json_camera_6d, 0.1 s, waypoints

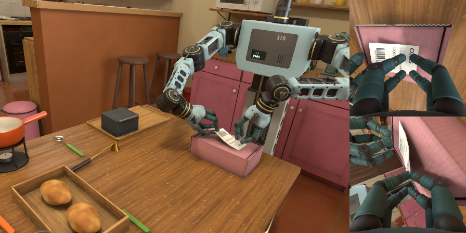R 157 40 971, 81 44 39, -58 70 42, 0, tips 19 -1 128, 19 8 129, -19 6 130, -19 -3 130. L 249 75 921, -36 75 55, 71 61 -36, 6, tips 19 11 131, 19 -11 131, -19 -11 131, -19 11 131. Base. Camera 521, 10 -91 -39
{"right": {"position": [0.157, 0.040, 0.971], "rotation": [0.088, 0.569, -0.817, -0.581, 0.696, 0.422], "gripper": 0.000, "thumb": [0.019, -0.001, 0.128], "index": [0.019, 0.008, 0.129], "middle": [-0.019, 0.006, 0.130], "ring": [-0.019, -0.003, 0.130]}, "left": {"position": [0.249, 0.075, 0.921], "rotation": [0.606, -0.256, 0.753, 0.706, 0.608, -0.363], "gripper": 0.006, "thumb": [0.019, 0.011, 0.131], "index": [0.019, -0.011, 0.131], "middle": [-0.019, -0.011, 0.131], "ring": [-0.019, 0.011, 0.131]}, "base": [0.000, 0.000, 0.000]}

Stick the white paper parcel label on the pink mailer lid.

{"right": {"position": [0.155, 0.048, 0.977], "rotation": [0.084, 0.561, -0.824, -0.622, 0.675, 0.397], "gripper": 0.000, "thumb": [0.019, 0.020, 0.112], "index": [0.019, -0.026, 0.103], "middle": [-0.019, -0.032, 0.098], "ring": [-0.019, 0.035, 0.096]}, "left": {"position": [0.249, 0.076, 0.921], "rotation": [0.607, -0.253, 0.753, 0.705, 0.609, -0.364], "gripper": 0.006, "thumb": [0.019, 0.011, 0.131], "index": [0.019, -0.011, 0.131], "middle": [-0.019, -0.011, 0.131], "ring": [-0.019, 0.011, 0.131]}, "base": [0.000, 0.001, 0.000]}
